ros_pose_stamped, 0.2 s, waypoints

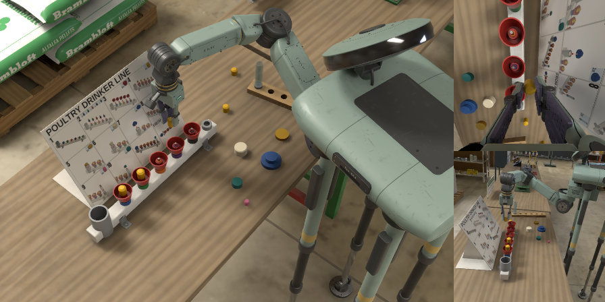R 574 317 170, 0 0 -100, 96 27 0, 21. Base. Camera -473 857 1528, 50 -35 -79, -58 -81 0
pose: {position: {x: 0.5741, y: 0.3173, z: 0.1696}, orientation: {x: 0.606, y: 0.795, z: -0.001, w: 0.000}}
gripper: {position: 0.0207}
base: {forward: 0.0000, left: 0.0000, turn_left: 0.000}

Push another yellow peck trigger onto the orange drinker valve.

pose: {position: {x: 0.5424, y: 0.3607, z: 0.1706}, orientation: {x: 0.606, y: 0.796, z: 0.000, w: -0.001}}
gripper: {position: 0.0120}
